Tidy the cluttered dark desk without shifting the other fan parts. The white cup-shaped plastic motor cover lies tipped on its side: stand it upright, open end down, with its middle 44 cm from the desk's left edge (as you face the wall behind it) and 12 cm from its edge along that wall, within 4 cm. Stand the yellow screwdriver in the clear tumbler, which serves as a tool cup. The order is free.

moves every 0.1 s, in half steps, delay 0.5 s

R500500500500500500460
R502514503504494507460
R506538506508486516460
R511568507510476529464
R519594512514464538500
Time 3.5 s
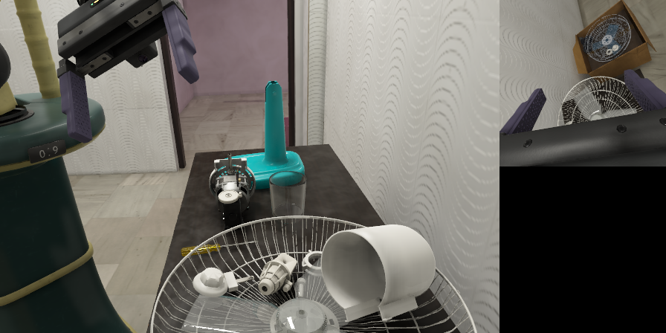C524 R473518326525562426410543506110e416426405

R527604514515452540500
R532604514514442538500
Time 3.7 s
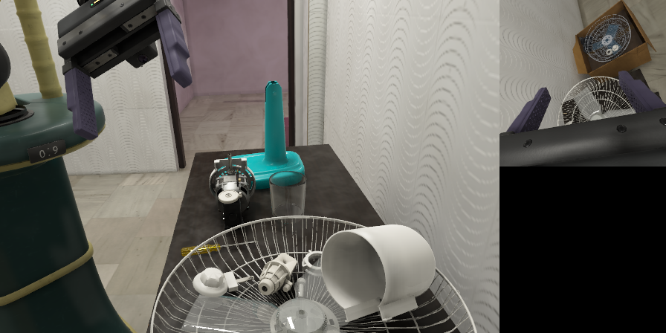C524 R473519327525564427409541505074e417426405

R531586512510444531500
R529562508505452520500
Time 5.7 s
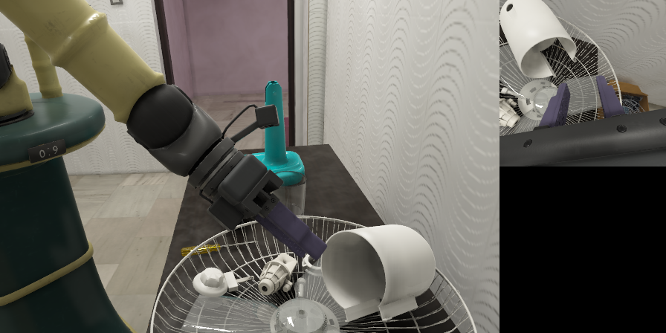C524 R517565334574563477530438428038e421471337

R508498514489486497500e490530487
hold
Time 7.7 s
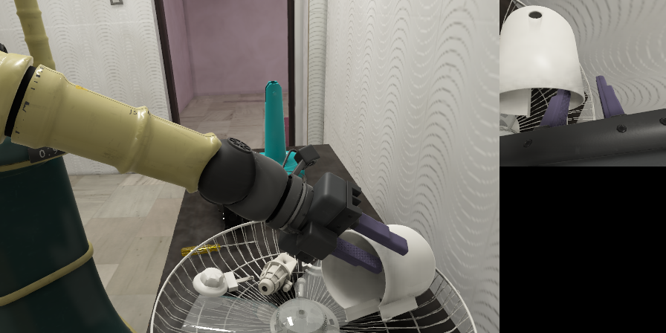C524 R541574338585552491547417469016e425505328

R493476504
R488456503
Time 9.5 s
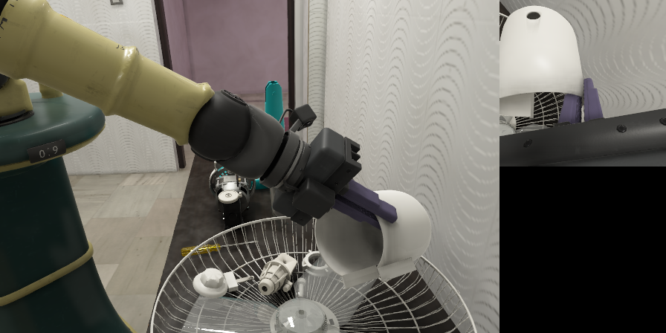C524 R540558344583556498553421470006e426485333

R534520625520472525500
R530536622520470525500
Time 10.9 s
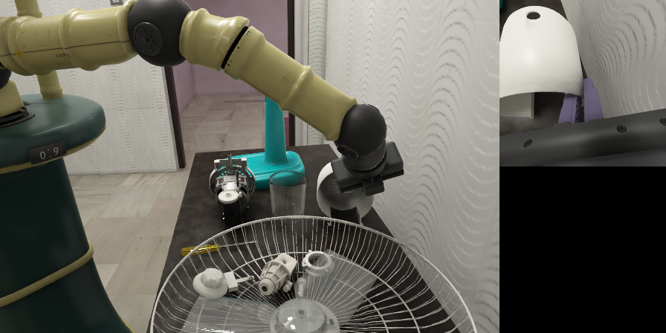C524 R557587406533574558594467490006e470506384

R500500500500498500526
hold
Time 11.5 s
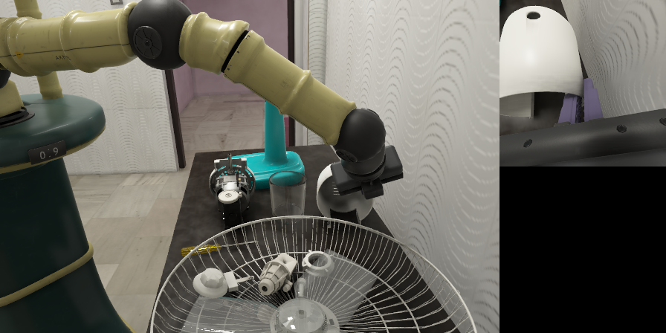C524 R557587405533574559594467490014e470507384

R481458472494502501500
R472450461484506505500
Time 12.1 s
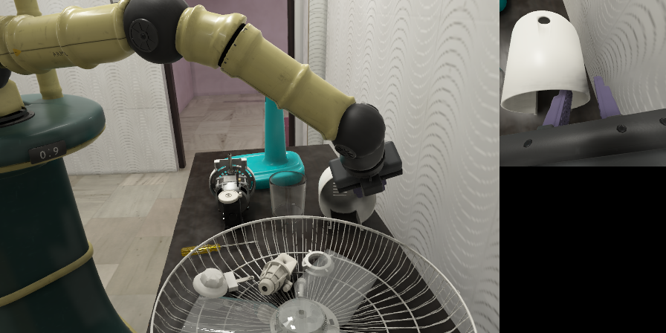C524 R554582402533575557594467490032e468500383

R477496542442516517533
R486502553444516515500
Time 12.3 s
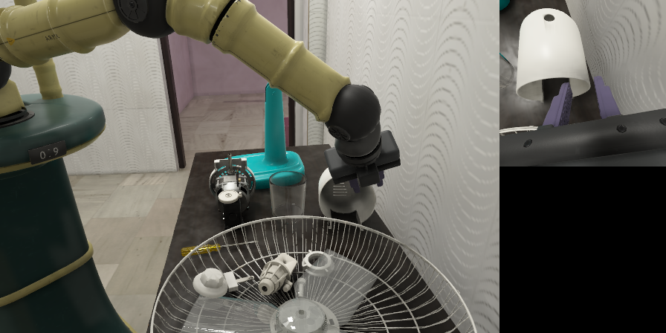C524 R550577398532581548594468490037e466488385

R494506567446516514500
R501508574447514513500
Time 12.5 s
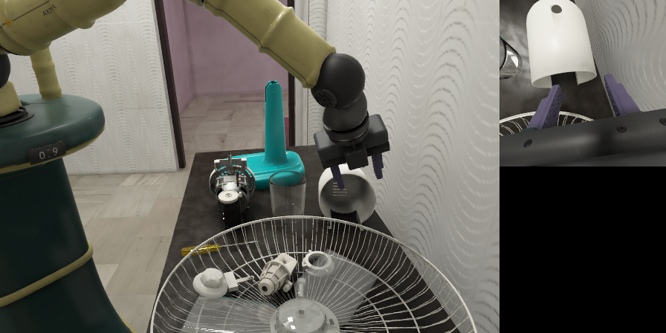C524 R546575399529592527596472490078e465477398

R506512576453512512500e493604626
R512514577461510510500e493620596
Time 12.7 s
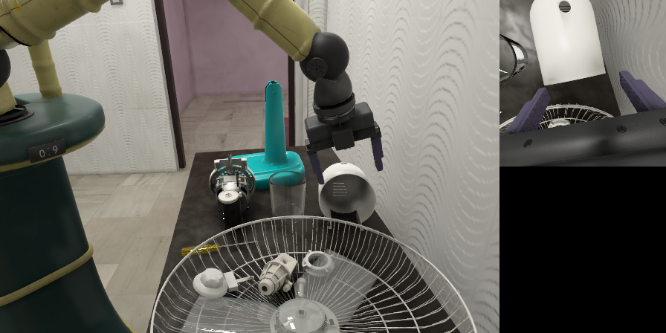C524 R543574404525597505596476490110e465474415

R513514572469508507500e499618557
R510514559477506505500e505602520
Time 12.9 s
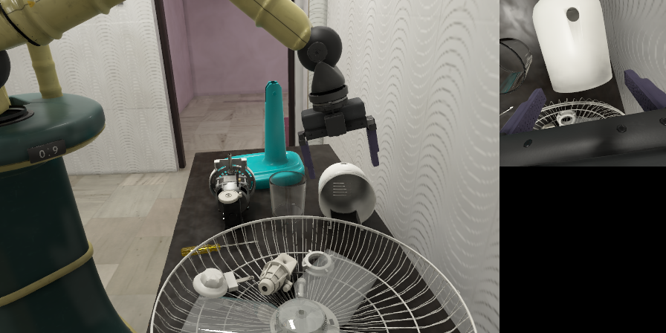C524 R542575410519597485597479488110e465479433

R505512539488502503500
hold
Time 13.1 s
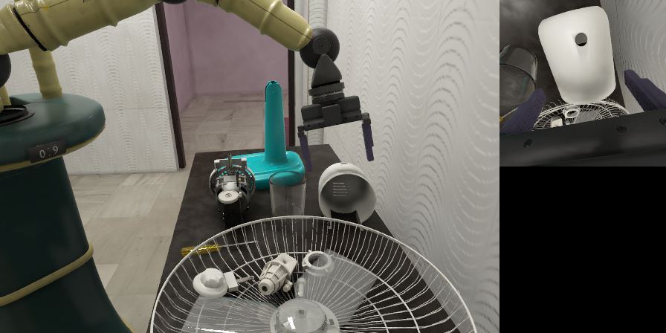C524 R543576418513594467597481487110e464489447

R500500504
R498500504500500500500
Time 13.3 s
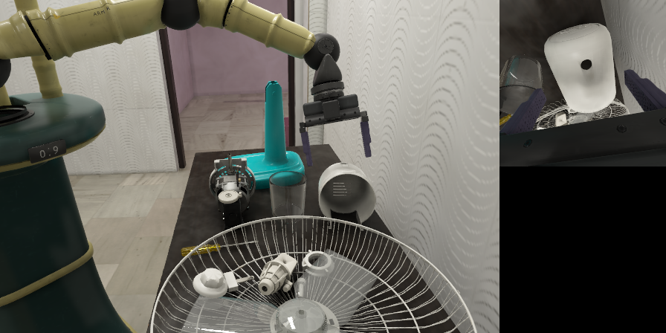C524 R545577426509589456597483486110e464502453

hold
hold
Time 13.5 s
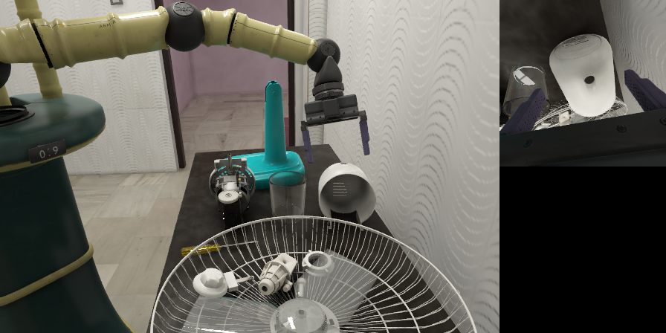C524 R546578430508587451597483485110e465510453

R502510499
R510530485
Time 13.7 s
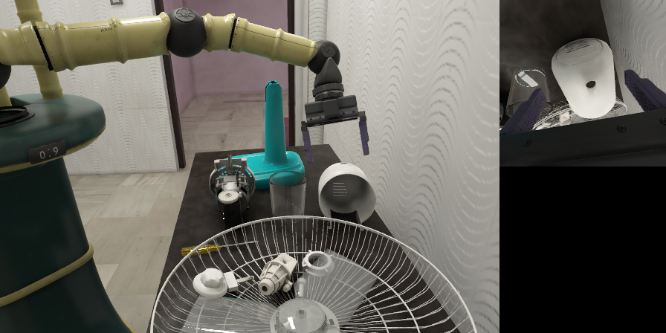C524 R546578431508587451597483485110e465510453

R511542479500498500500
R508542483500498500500
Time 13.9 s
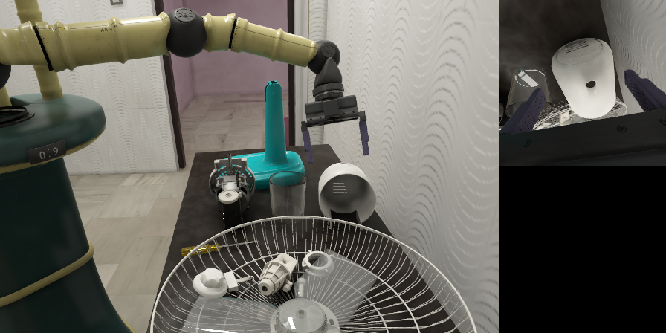C524 R546579431508587451597483485110e465510453

R507536489e505548481
R507536489e503552482
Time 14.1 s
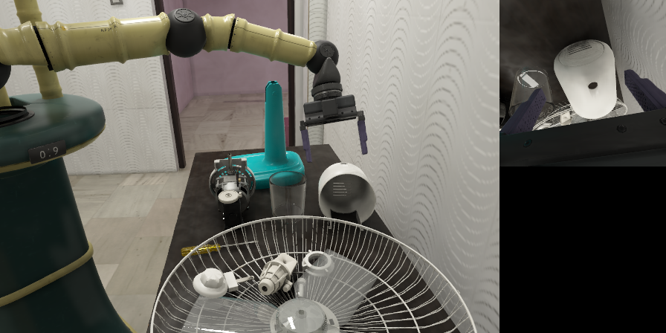C524 R545579432508587451597483486110e465511453

R505534492e503542482
R501532495e506536480
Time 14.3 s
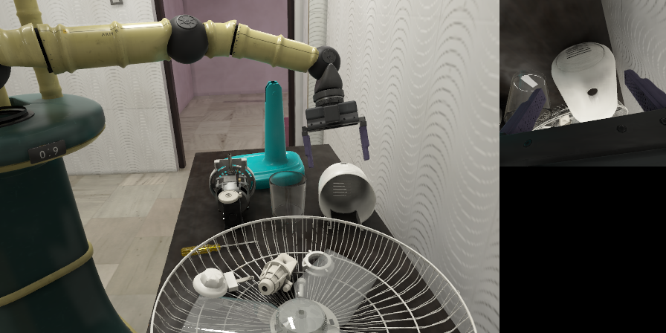C524 R547584429508587451598483486110e466515451

R502522496
R502510499500500500460
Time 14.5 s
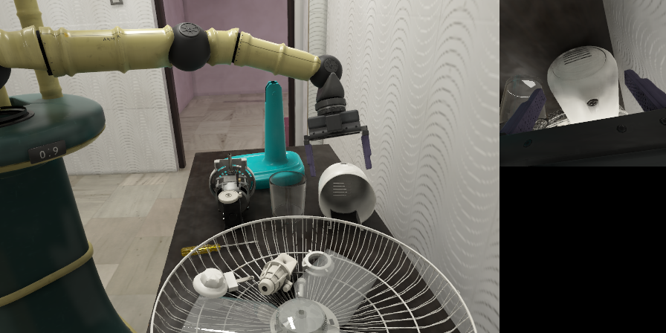C524 R548588428508587451598483486110e467520448

R502500499500500500460
R500500500500500500460
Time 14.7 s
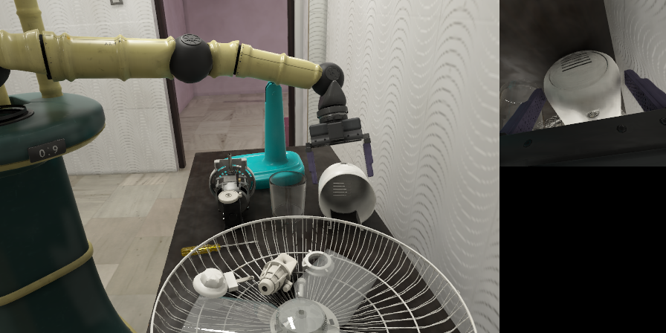C524 R548592427508587451598483486110e467525446

R500500500500500500490
R498500501500500500490
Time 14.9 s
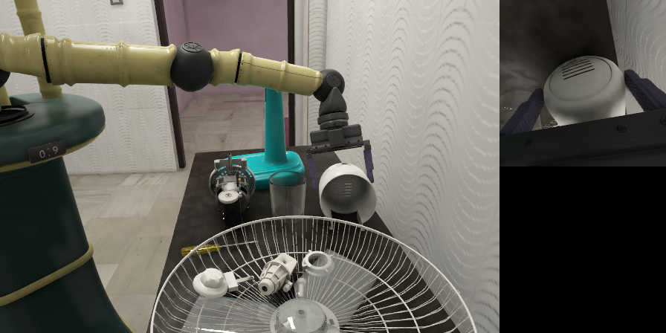C524 R548595426508587451598483486110e468528444

R499488505500500500490
R497470514
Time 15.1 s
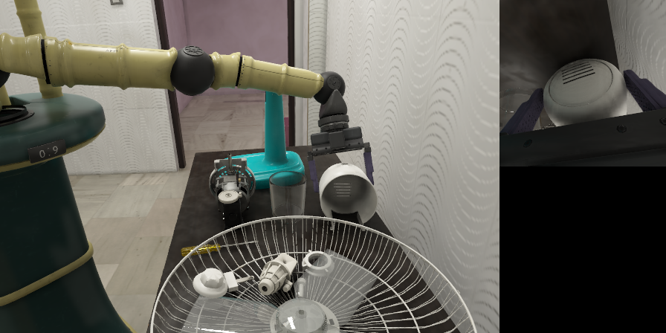C524 R549595426508587451598483486108e468529442

R495456519
R496454521
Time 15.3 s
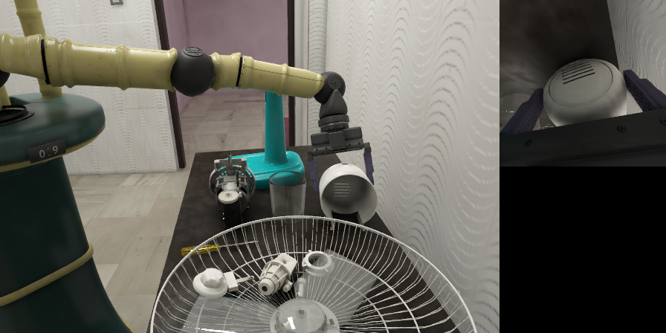C524 R549595426508587451598483486108e468529442

R497468514
R499486505
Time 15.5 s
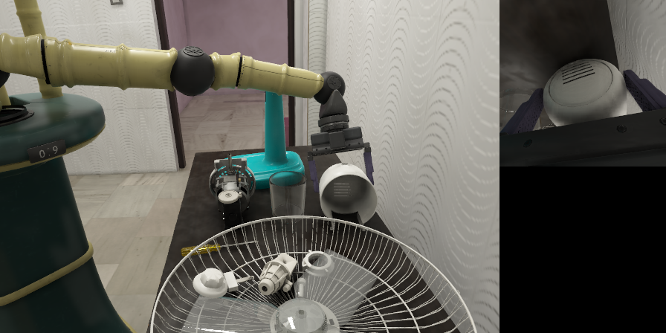C524 R549594427508587451598483486108e468528443

hold
hold
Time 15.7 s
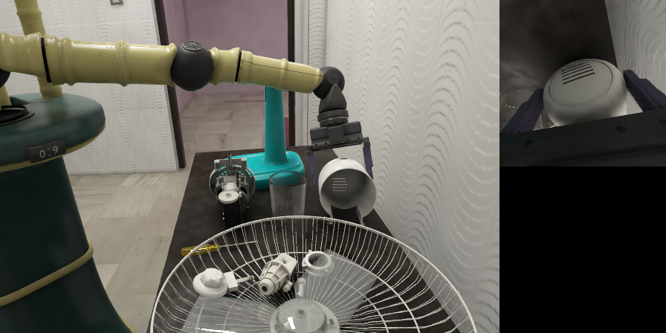C524 R548590429508587451598483486108e467524447

R502496499502500499500
R505486497511502495500
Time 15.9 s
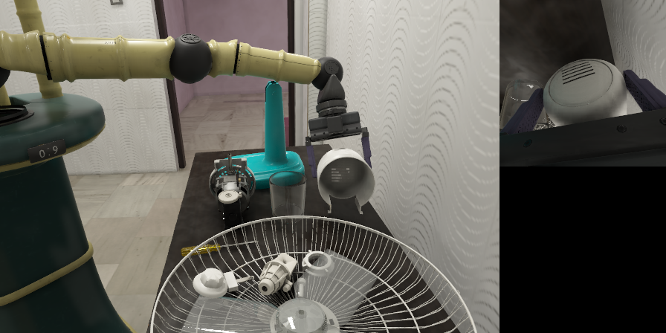C524 R548586430508587451598483486108e466522449

R513474494522506489500
R522466489540510481500
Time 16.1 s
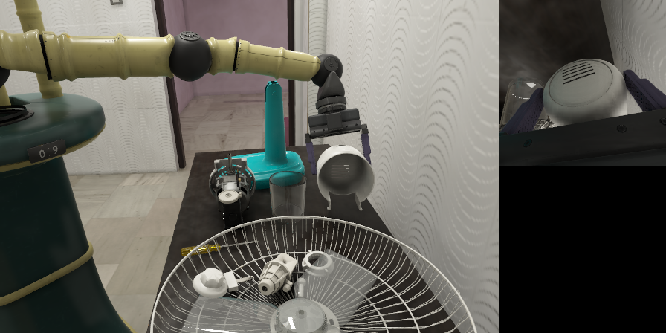C524 R548586431508587451598483486108e466522449

R527464483555512476500
R525464480563514473500
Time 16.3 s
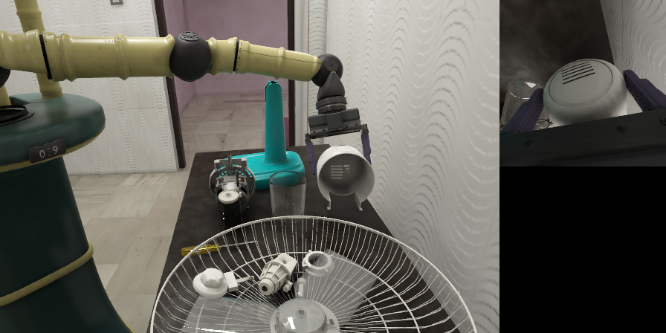C524 R548586431508587451598483486108e466522449

R521468478566516469500
R516472481566516469500
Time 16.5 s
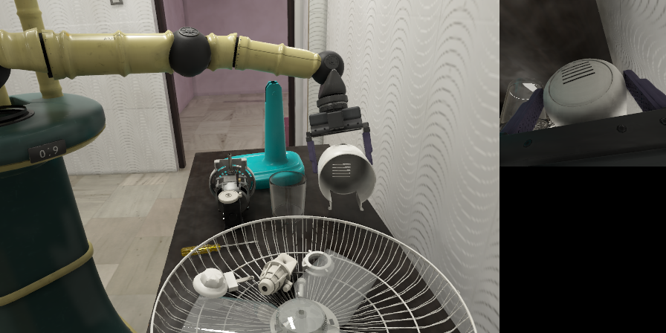C524 R549583430511590458597481482108e466517451

R509474480567516471500
R500480481567516471500
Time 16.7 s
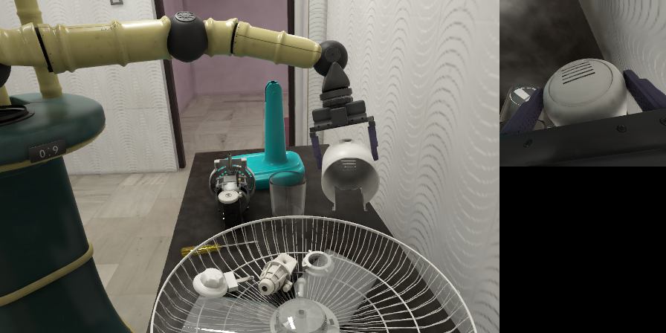C524 R552580428518596477594476474108e466507450

R494484483567516471500
R485488483567514471500e507480395
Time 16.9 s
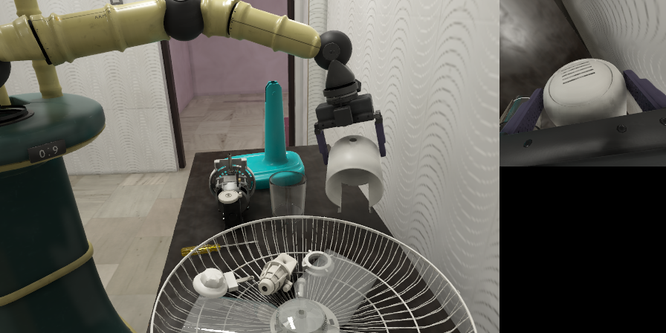C524 R555576426528596499589474462108e466496445

R475492482568514470500e507502400
R466500483567516468500e509524408
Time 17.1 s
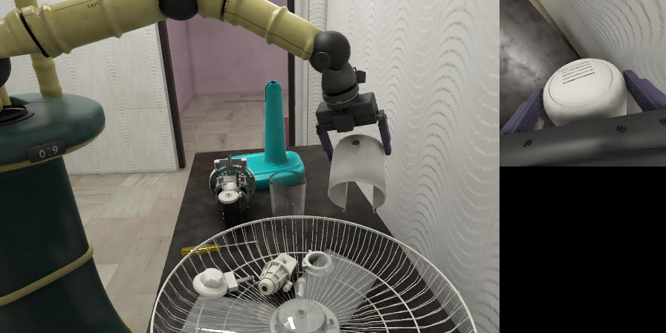C524 R556574424539590521583475450108e467487436

R459508483562514471500
R461524486543510478500
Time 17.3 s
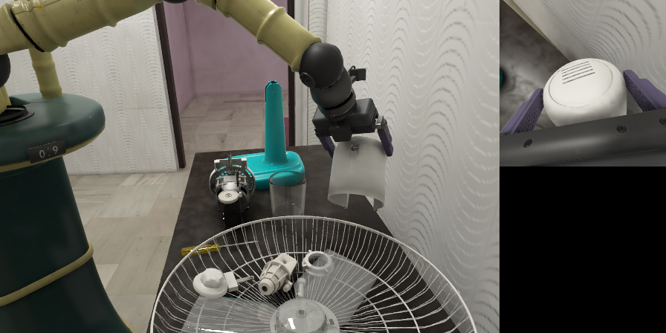C524 R555572422550577538577480439108e467481424

R466536490523506488500
R479536496
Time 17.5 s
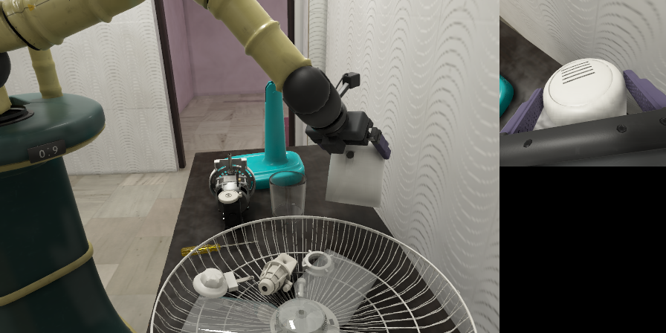C524 R553572420560560553572488431108e468481414

R493528500
R500516500
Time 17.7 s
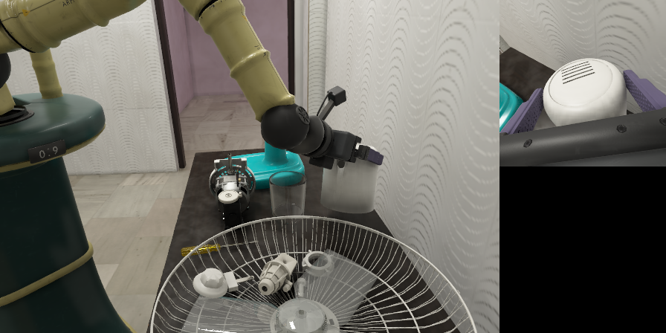C524 R548573418569539560567498425108e469485405

hold
hold
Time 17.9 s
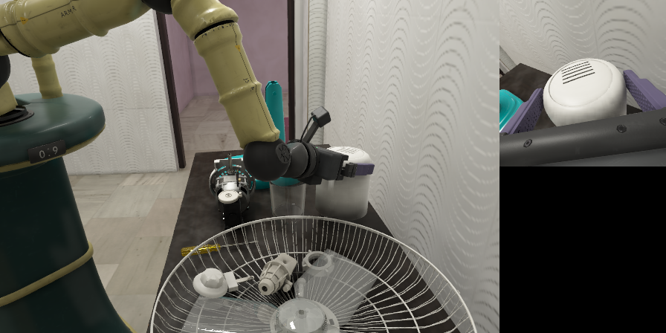C524 R544577417573530562564501424108e470490401

R500502500
R500506500500500500514
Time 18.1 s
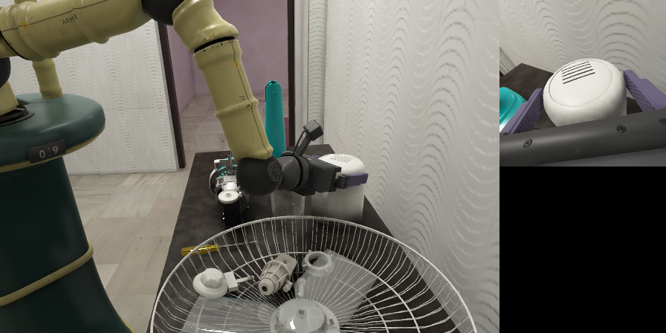C524 R544580417573529562565502424108e471493400

hold
R500500500
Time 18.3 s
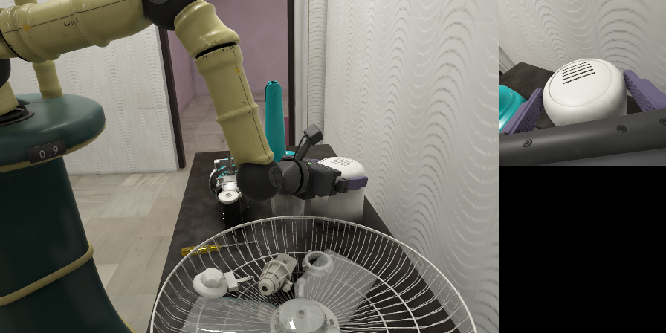C524 R544580417573529562565502424108e471494400

R493486497
R489472493
R486460488
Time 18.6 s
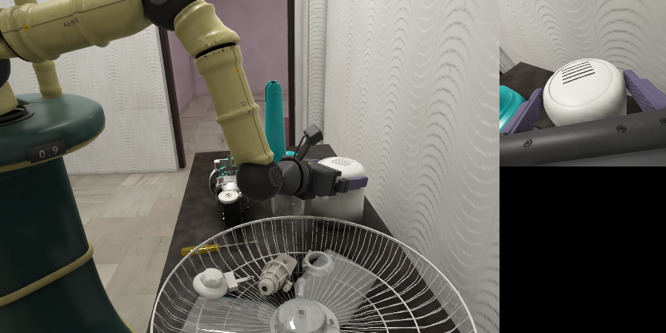C524 R544580417573529562565502424108e471494400

R483454484
R482450483
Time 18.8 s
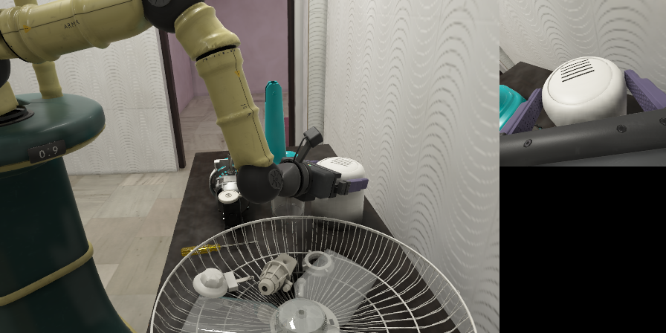C524 R544581417573529562565502424110e471494400

R482452485
R488470491
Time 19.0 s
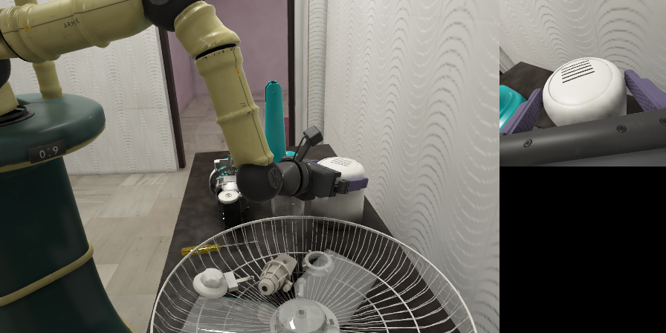C524 R543579417573529562565502424110e470492400

R496488498
hold
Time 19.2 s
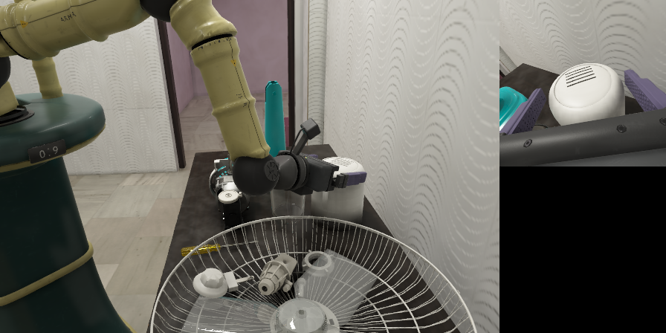C524 R541575415573529562564502424110e469487399

hold
hold
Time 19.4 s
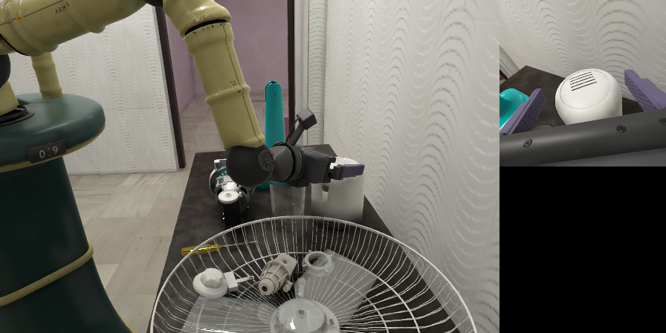C524 R539569413573529562564502423110e467482399

R500490500e501490497
R500474500e501474497
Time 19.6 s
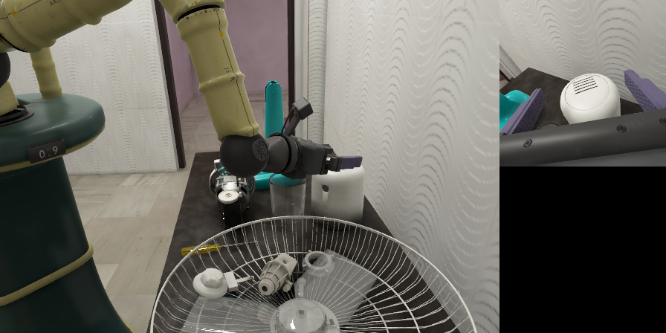C524 R538567412573529562564502423110e467480398

R500458500e500460500
R498452501e498454501
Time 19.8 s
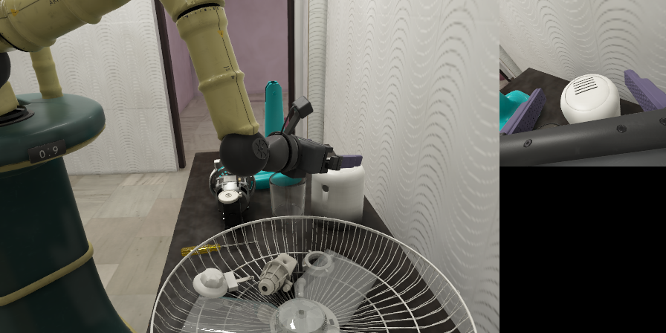C524 R538567412573529562564502424110e467480398

R498452501e498454501
R500462500e500462500
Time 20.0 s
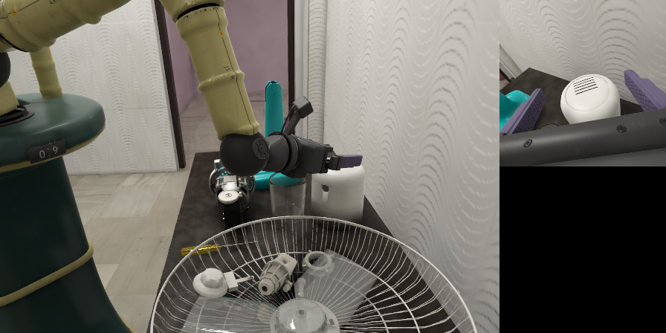C524 R538567412573529562565502424110e467479398

R500476500e503476498
hold
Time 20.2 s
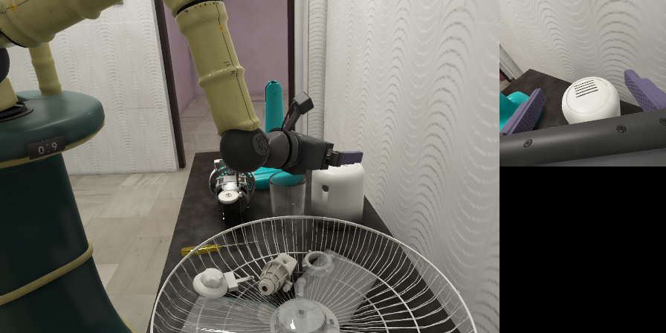C524 R538563412573529562565502424110e467475398

hold
hold
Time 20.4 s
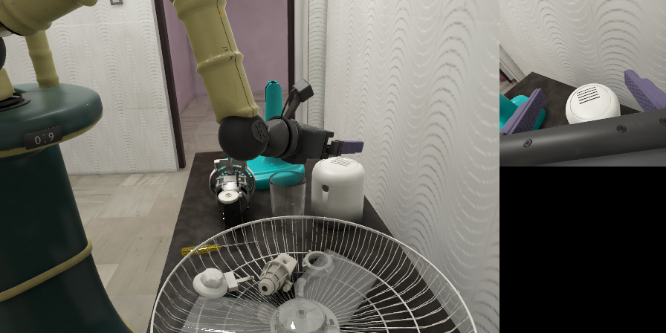C524 R538557412573529562565502424110e466470398

hold
hold
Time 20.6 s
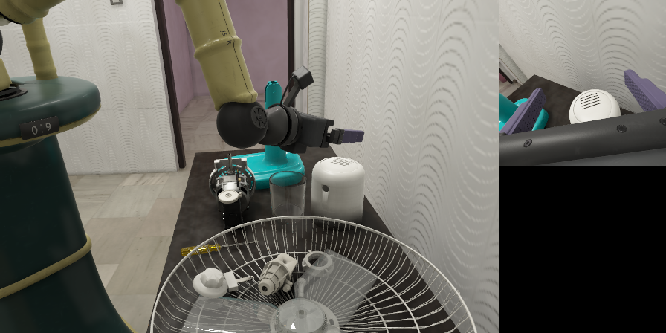C524 R538553412573529562565502424110e467467398

R478502495500500500460
R452508490500500500460
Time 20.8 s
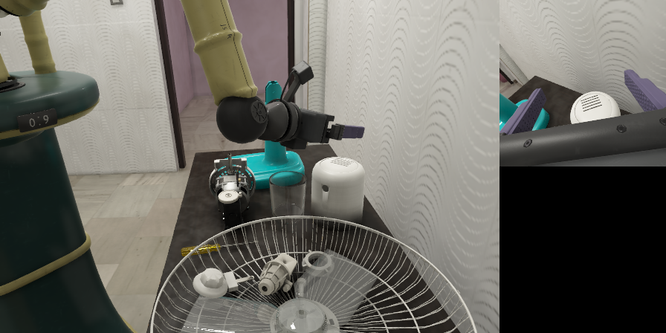C524 R538553412573529562565502424110e467467398

R424514483500500500460
R407520477498502501471
